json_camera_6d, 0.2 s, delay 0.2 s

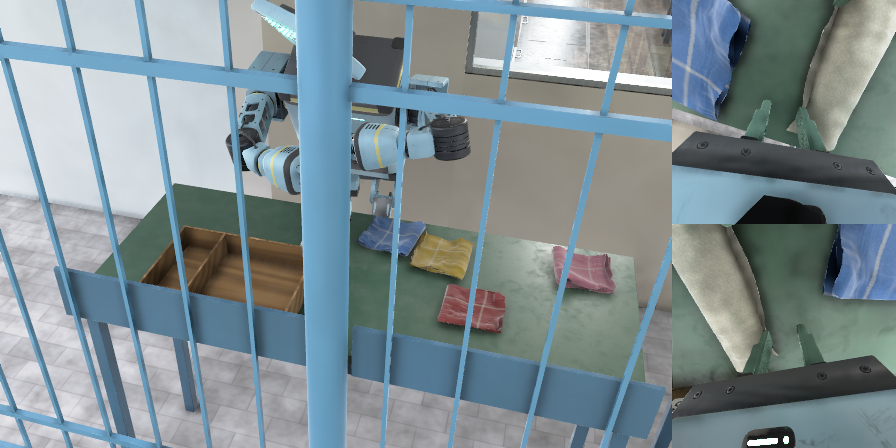R -10 48 1915, 7 80 59, 98 4 -17, 36. L 12 -26 2016, 5 86 51, -98 -4 17, 36. Base. Camera 1170, 0 -82 -58
{"right": {"position": [-0.010, 0.048, 1.915], "rotation": [0.160, -0.593, 0.789, 0.985, 0.040, -0.170], "gripper": 0.036}, "left": {"position": [0.012, -0.026, 2.016], "rotation": [-0.170, 0.508, -0.844, -0.984, -0.040, 0.174], "gripper": 0.036}, "base": [0.000, 0.000, 0.000]}

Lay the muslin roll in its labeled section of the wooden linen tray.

{"right": {"position": [-0.010, 0.040, 1.908], "rotation": [0.161, -0.592, 0.789, 0.986, 0.054, -0.161], "gripper": 0.044}, "left": {"position": [0.013, -0.032, 2.011], "rotation": [-0.169, 0.509, -0.844, -0.985, -0.054, 0.164], "gripper": 0.044}, "base": [0.000, 0.000, 0.000]}
